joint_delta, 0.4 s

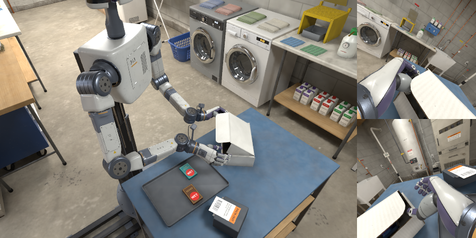R joints 13 22 -59 93 -54 -49 153, 544 -25 925, 65 61 -46, 74 -65 17, 57, tips 17 11 124, 24 86 124, 4 80 125, -12 80 122, -26 79 110. L joints -7 16 -33 95 -70 -66 167, 509 229 914, 93 -7 -36, -11 -99 -10, 0, tips 18 -40 124, 22 -54 125, 4 -51 125, -12 -53 120, -28 -51 109. Torso joints 861. Base. Camera 651 -788 1860, -30 67 -68, 93 36 -5

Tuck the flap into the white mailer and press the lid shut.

R598651437628672538277501t499499500i498498502m500503500r500504499l499507499 L500499499496503500496500t498478490i498513494m500508496r499501500l501501500 B500500500
